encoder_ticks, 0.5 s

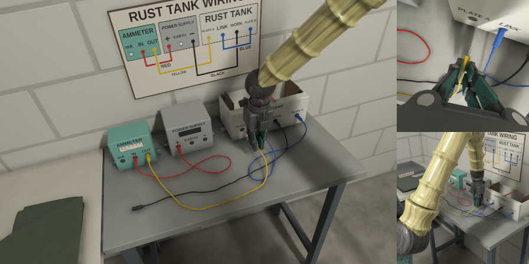R joints 149 12 11 114 -29 -37 47, 681 -202 881, 5 -1 -100, -34 -94 -1, 10. Torso joints 498. Camera 202 278 1503, 67 -37 -64, -56 -82 -11
3741,2185,2179,3350,1721,1628,2579,10,498

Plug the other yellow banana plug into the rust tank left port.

3715,2205,2194,3318,1721,1584,2565,0,499
